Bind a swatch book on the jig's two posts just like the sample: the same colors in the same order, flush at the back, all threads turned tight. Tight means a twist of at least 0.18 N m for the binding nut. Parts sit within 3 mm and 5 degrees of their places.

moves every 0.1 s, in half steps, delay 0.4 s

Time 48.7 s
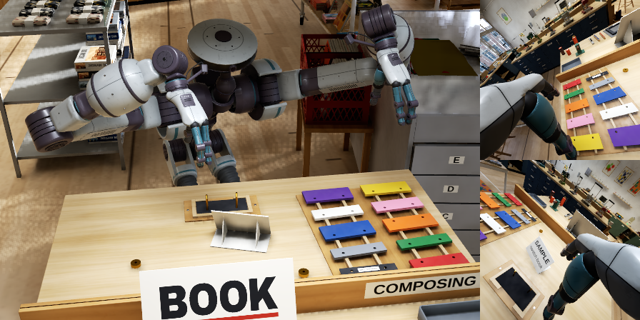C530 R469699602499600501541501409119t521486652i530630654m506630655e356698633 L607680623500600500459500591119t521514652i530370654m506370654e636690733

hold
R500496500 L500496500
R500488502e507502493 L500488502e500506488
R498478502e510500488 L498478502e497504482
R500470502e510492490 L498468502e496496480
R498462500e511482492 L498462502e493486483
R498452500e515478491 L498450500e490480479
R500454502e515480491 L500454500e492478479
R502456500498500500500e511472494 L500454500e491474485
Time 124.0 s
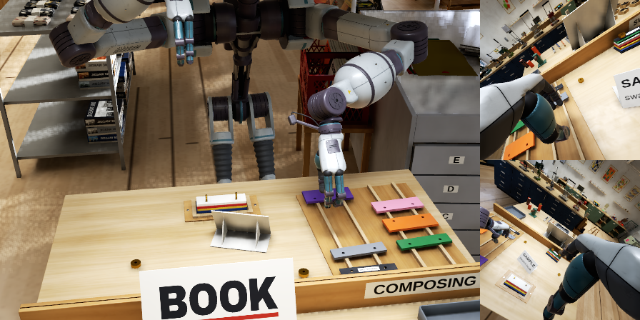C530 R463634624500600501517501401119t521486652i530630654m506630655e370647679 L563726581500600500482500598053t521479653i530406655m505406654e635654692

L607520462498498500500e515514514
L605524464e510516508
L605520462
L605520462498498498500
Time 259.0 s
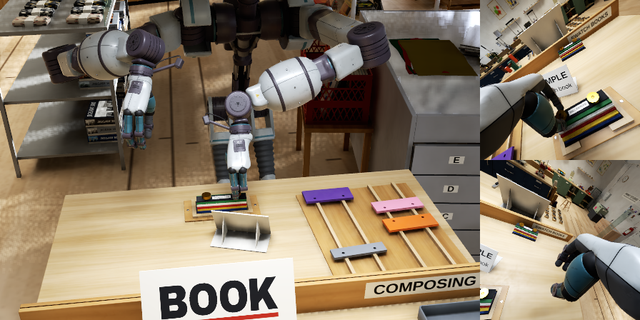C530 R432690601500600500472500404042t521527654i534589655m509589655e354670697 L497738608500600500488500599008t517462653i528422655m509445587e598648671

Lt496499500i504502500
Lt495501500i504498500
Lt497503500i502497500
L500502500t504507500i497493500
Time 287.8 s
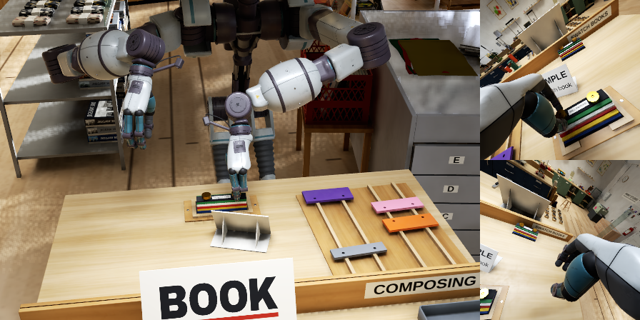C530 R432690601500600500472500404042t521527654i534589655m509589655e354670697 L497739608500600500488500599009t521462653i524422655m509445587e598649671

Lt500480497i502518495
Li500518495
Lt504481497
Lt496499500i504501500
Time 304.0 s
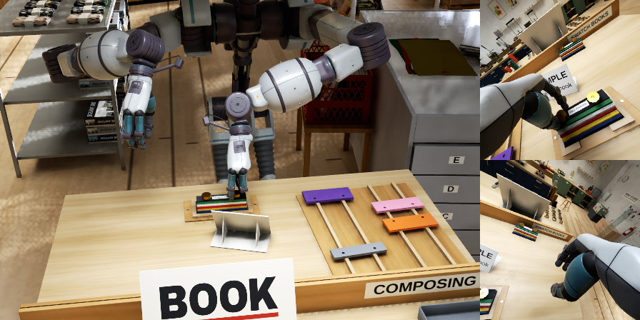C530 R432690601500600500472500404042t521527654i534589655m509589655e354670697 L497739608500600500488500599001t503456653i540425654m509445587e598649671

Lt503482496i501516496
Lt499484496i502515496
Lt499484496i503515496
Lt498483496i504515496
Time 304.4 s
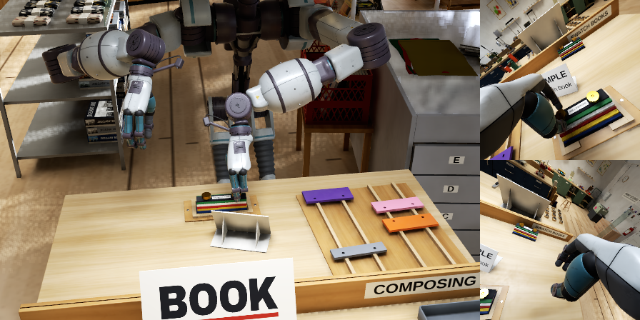C530 R432690601500600500472500404042t521527654i534589655m509589655e354670697 L497740608500600500488500599013t519464653i524418654m509445587e598649671

Lt498482496i505515496
Lt497481496i505516496
Lt498480497i505517496
Lt499480497
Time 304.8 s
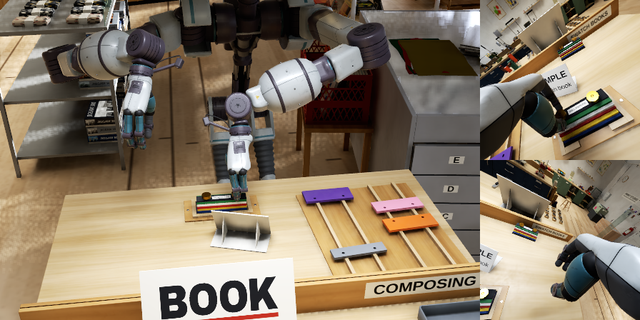C530 R432690601500600500472500404042t521527654i534589655m509589655e354670697 L497740608500600500488500599008t518462653i524422654m509445587e598649671

Lt501480497i501517495
Lt503480497i500517495
Lt494496499i504503499
Lt492498499i505500500
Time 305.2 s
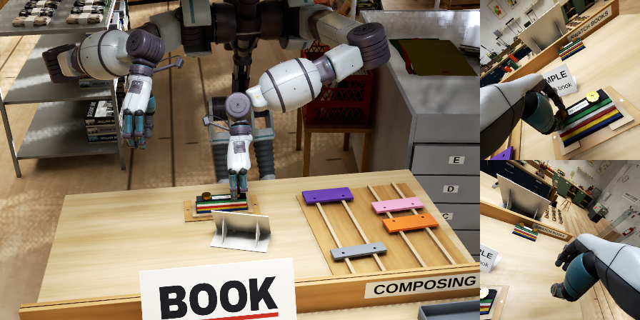C530 R432690601500600500472500404042t521527654i534589655m509589655e354670697 L497739608500600500488500599004t511459654i532424655m509445587e598649671

Lt494500499
Lt500504500i499495500
Lt508508500i492491500
Lt515509500i487490500
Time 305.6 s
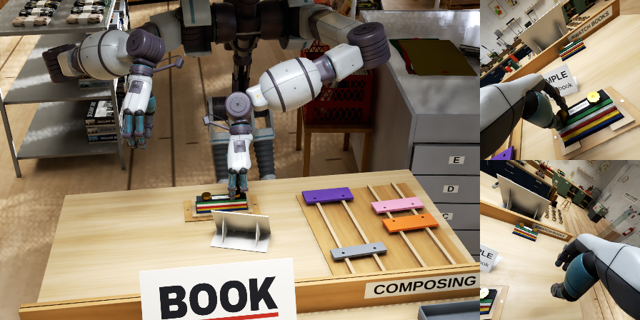C530 R433690601500600500472500404042t521527654i534589655m509589655e354670697 L497739608500600500488500599000t506456654i538426655m509445587e598649671

Lt516508500i486494500
Lt510500499i491502499
Lt506490497i497510498
Lt503483496i501516497
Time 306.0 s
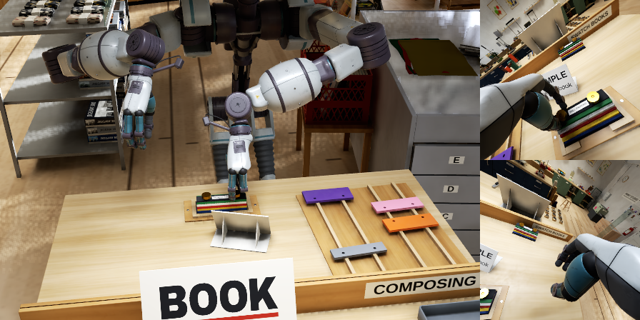C530 R432690601500600500472500404042t521527654i534589655m509589655e354670697 L497739608500600500488500599007t507460654i535420655m509445588e598649671

Lt499483496i502516496
Li503515496
Lt498483496
Lt498482496i505515496
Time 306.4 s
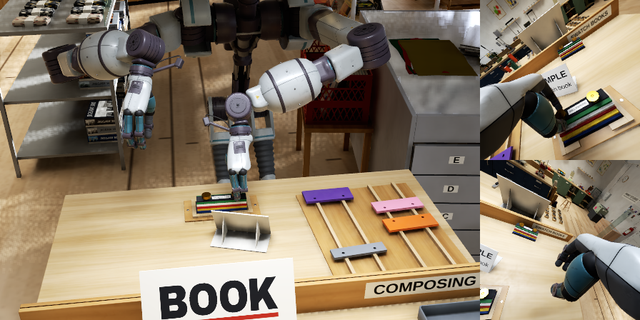C530 R432690601500600500472500404042t521527654i534589655m509589655e354670697 L497740608500600500488500599010t520463653i524421654m509445588e598649671

Lt498481496i505516496
Lt498480496i505516495
Lt499480496i504517495
Lt500479497i502518495
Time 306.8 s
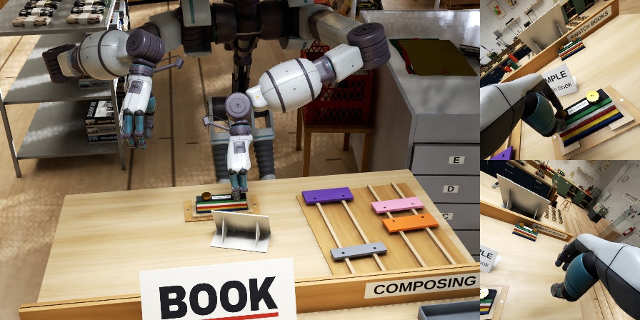C530 R432690601500600500472500404042t521527654i534589655m509589655e354670697 L497740608500600500488500599008t518462654i525422654m509445588e598649671

Lt501480497
Lt504485498i499513496
Lt500490499i500508498
Lt494496498i504502499
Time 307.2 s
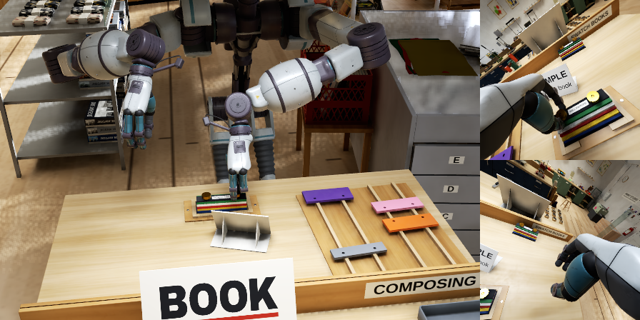C530 R433690601500600500472500404042t521527654i534589655m509589655e354670697 L497739608500600500488500599004t512458654i534424654m509445588e598649671

Lt491498498i504499500
Lt496502498i500496499
Lt505507499i493492500
Lt513509500i487490500
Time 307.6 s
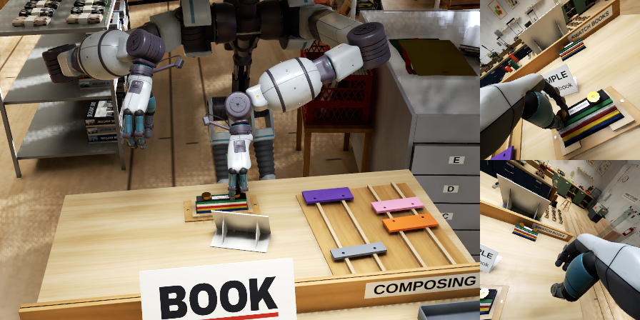C530 R433690601500600500472500404042t521527654i534589655m509589655e354670697 L497739608500600500487500599002t509457655i538426655m509445588e598649671

Lt516508500i486493500
Lt499499500i501501500
Lt504502500i496500501m500501504
Lt505503500i496500501m500501505
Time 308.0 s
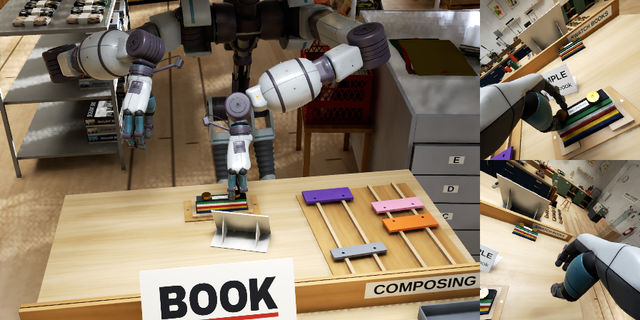C530 R432690601500600500472500404042t521527654i534589655m509589655e354670697 L497739608500600500488500599006t507460653i536421654m509445588e598649671

hold
Li497500499
hold
Lt500503501i499495501m499500504
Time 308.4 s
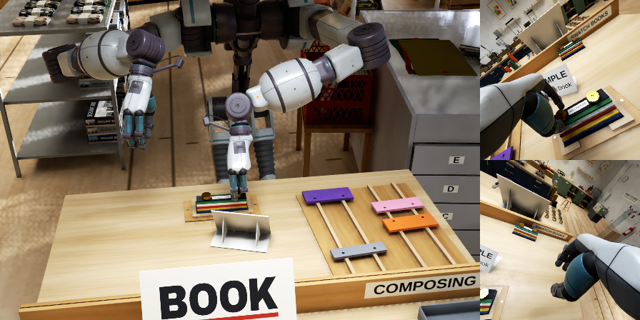C530 R432690601500600500472500404042t521527654i534589655m509589655e354670697 L497740608500600500488500599012t515464654i528417655m509445590e598649671

Lt500515502i500485502m499500518
Lt500531501i502471502m498480545
Lt501537499i508464499m498443556
Lt501528497i509470497m500437541
Lt501517497i508483497m503442516
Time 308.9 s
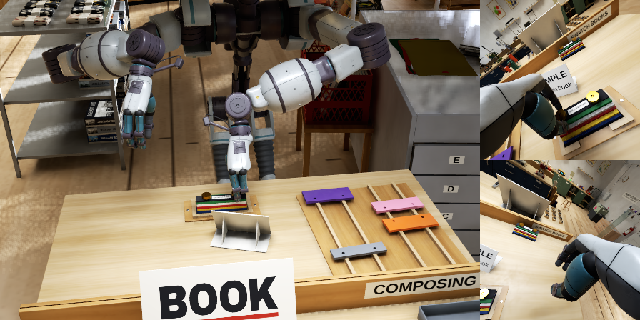C530 R432690601500600500472500404042t521527654i534589655m509589655e354670697 L497740608500600500488500599017t521468654i523416655m509446593e598649671

Lt500508497i504493498m503474502
Lt500505499m502486499
Lm500496499
hold
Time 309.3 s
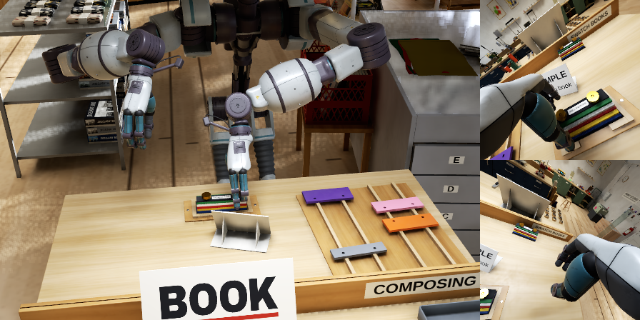C530 R432690601500600500472500404042t521527654i534589655m509589655e354670697 L497740608500600500488500599097t522505654i530377656m506399653e598649671

hold
hold
L498490500500490500500t500494501i500499499m500502500
L498482500500480498500t500490501i500503499m500505500
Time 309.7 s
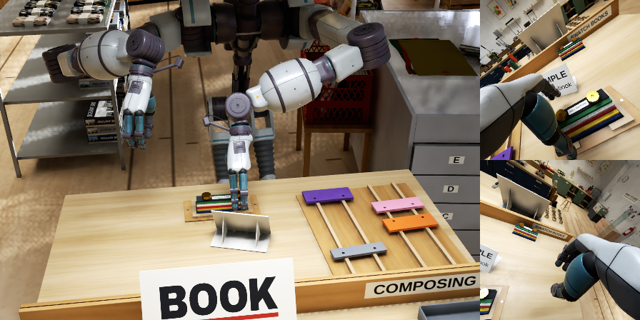C530 R432690601500600500472500404042t521527654i534589655m509589655e354670697 L497740608500600500488500599119t522514652i533374655m509371655e598649671

L496482501498466498500t499488501i500505499m500508500e463488489
L496490501498454498500t499489500i501508499m500510500e450494485
L496496501497448496500t500489500i501509499m500511500e442502482
L496498501497446496500t500489500i500510500m500511500
L496506501497446496500t500489500i500510500m500511500
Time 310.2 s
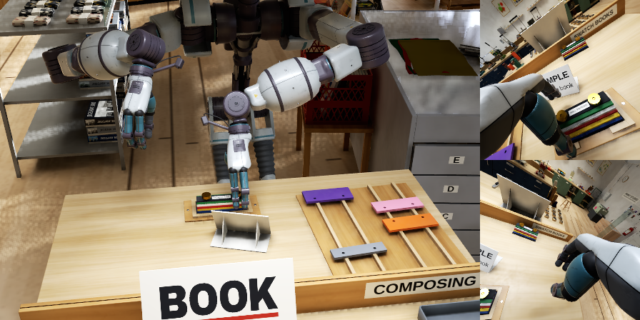C530 R433690601500600500472500404042t521527654i534589655m509589655e354670697 L497738608500600500482500598114t522508653i533376655m509372654e597648670

L496508503497448496500t500489500i500510500m500511500e443516486
L496508503497458496500t500489500i500511500m500511500
L496506501498470498500t500489500i500511500m500511500
L498506500500484498500t500491500i500511500m500511500
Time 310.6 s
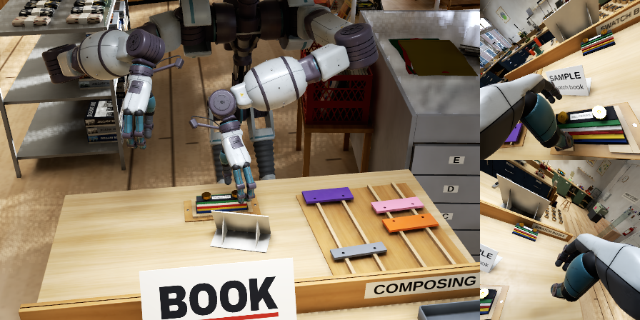C530 R432690601500600500472500404042t521527654i534589655m509589655e354670697 L496736608501600498450502586088t522494653i534387654m509385654e587649667

Lt500492500i500511500m500511500
Lt500493500i500506500m500511500
L500500502500500500500t500499500i500501500m500501500
Lt500503500i500500501m501500500
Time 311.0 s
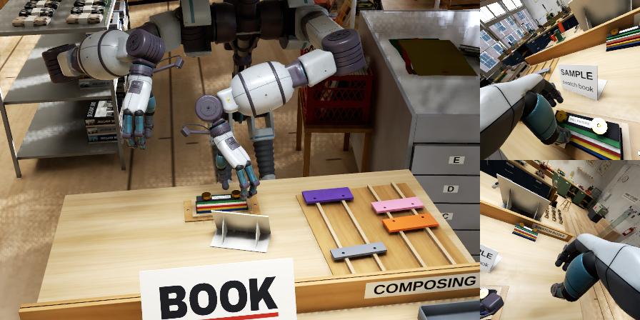C530 R432690601500600500472500404042t521527654i534589655m509589655e354670697 L496738609503600498426504568061t521481653i534400654m509399654e578652665

Lt500501500i500504500m500502500
Lt500501500i500501500m500501500
Lt500494499i500502499m500503499
Lt500499500i500502500m500501500
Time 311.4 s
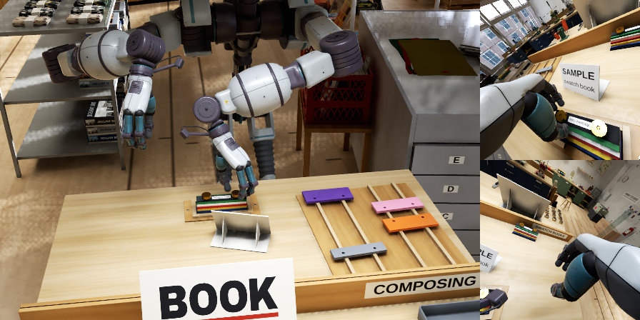C530 R433690601500600500472500404042t521527654i534589655m509589655e354670697 L496738609504600498425504566042t521473653i534410654m509411654e577653665

Lt500496500i500502500m500502500
Lt500497500
Lt500500501
L500504500t500498500i500504500m500504500
L500508498t500496500
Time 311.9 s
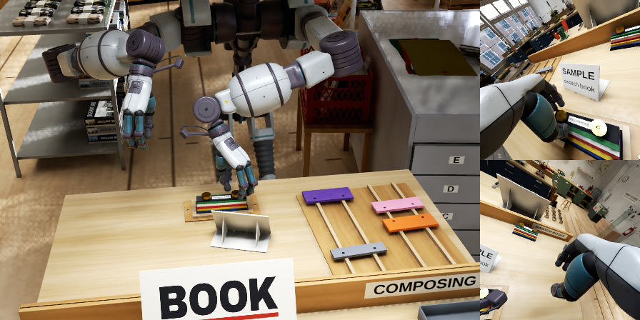C530 R432690601500600500472500404042t521527654i534589655m509589655e354670697 L496738609504600498425504566040t521473653i534413654m509412654e577653665

L500508498t500495500i500505500m500504500
Lt500496500i500505500m500504500
Lt500496500i500505500m500504500
Lt500496500i500505500m500504500
Lt500496500i500505500m500504500
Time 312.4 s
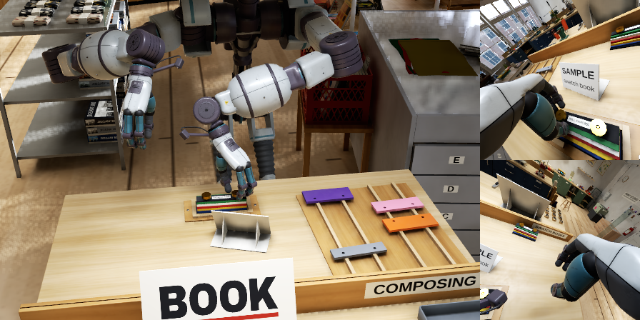C530 R432690601500600500472500404042t521527654i534589655m509589655e354670697 L496739609504600498425504566032t522469653i534416654m509416654e576653665

Lt500496500i500505500m500499500
Lt500496500i500501500m500499500
Lt500496499i499502499m500503499
Lt501487496i499507497m499508497
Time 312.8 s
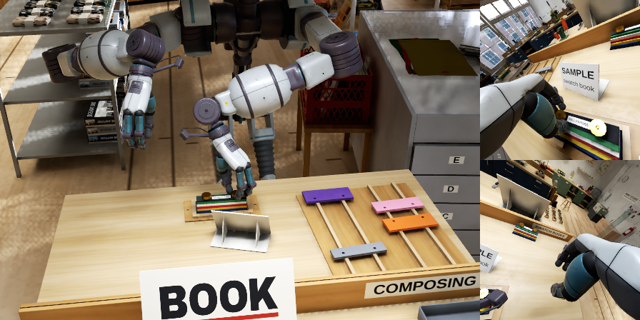C530 R432690601500600500472500404042t521527654i534589655m509589655e354670697 L496739609504600498425504566023t522464653i534422655m509420654e576653665

L500502500500502500500
L500502500500514500500
L500500502500528500500t501486496i498508498m500508498
L500500502500536500500t501484495i498509497m500509497
L502500502500538502500t500483495i498510497
L500500502500538502500t499481493i498512496m500509496
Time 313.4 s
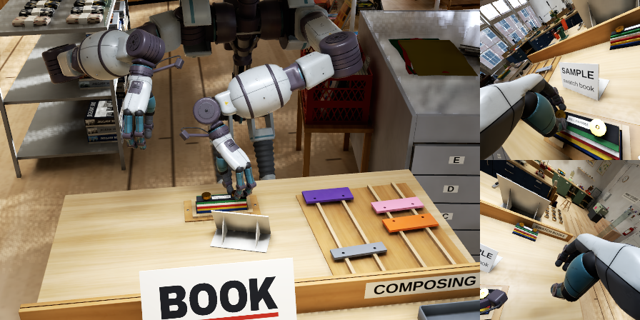C530 R432690601500600500472500404042t521527654i534589655m509589655e354670697 L496739609504600498425504566018t522461653i534424654m509421654e576653665

L500500502500536500500t499478493i498513496m500510496
L500500500500528500500t499477492
L500500500500518500500t498478492
L500500500500514500500
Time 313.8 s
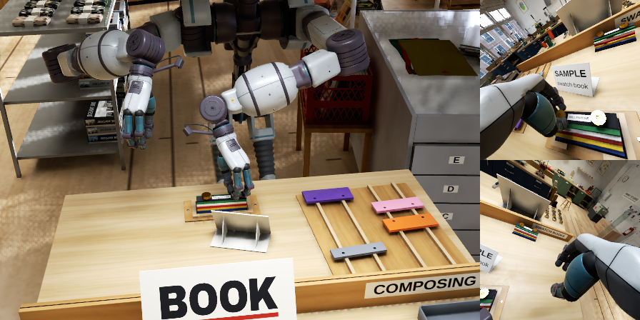C530 R433690601500600500472500404042t521527654i534589655m509589655e354670697 L496739609503600497441504581017t524460653i534424654m508422654e582652666

L500500500500514500500
L500500500500496500500
hold
hold
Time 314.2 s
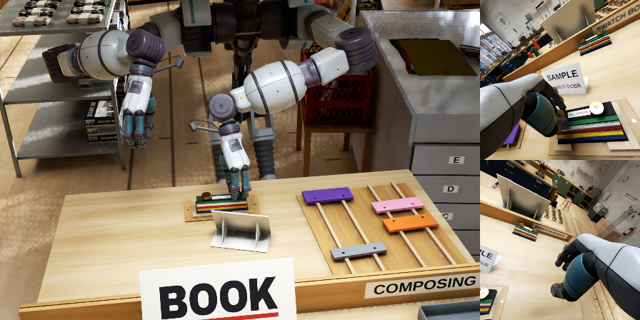C530 R432690601500600500472500404042t521527654i534589655m509589655e354670697 L496739609503600496458504591016t525460653i534424655m509423654e588651667

hold
hold
L500500500500504500500t498479493
L500500500500510500500
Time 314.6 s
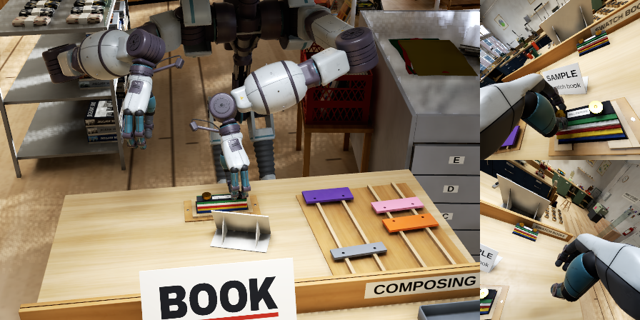C530 R433690601500600500472500404042t521527654i534589655m509589655e354670697 L496739609503600496458505591016t524460652i534425654m509422654e588651667

L500500500500514500500
L500500500500516500500
L502500500500518500500t497478492
L502500502500518502500
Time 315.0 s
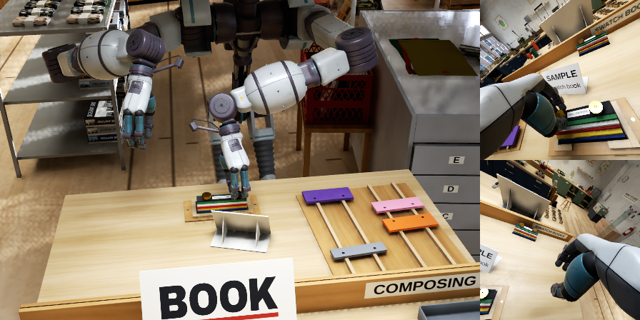C530 R432690601500600500472500404042t521527654i534589655m509589655e354670697 L496739609503600496460505591016t523460653i534425654m509422654e588651667

L500500502500518502500
L500500500500518500500
L500500500500518500500
L502500500500518500500
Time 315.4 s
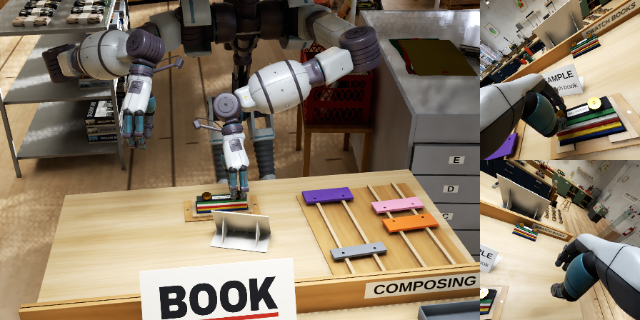C530 R432690601500600500472500404042t521527654i534589655m509589655e354670697 L496739609503600496470505595016t523460653i534425654m509422654e591651668

L502500500500518500500
L502500500500518500500t496479492
L502500500500518502500
L502500500500514502500
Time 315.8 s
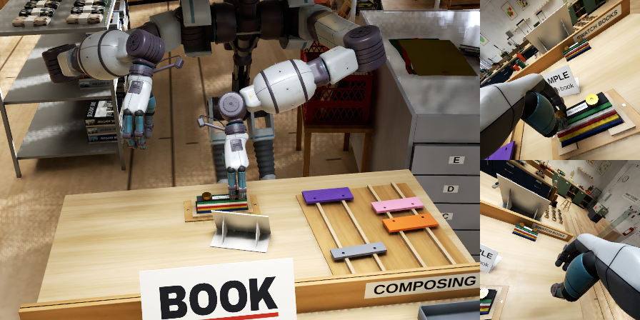C530 R432690601500600500472500404042t521527654i534589655m509589655e354670697 L496739609502600496482505598015t523460652i534426654m509422654e595651669

L502500500500510500500
L500500500500508500500
L500500500500498500500t494478492
hold
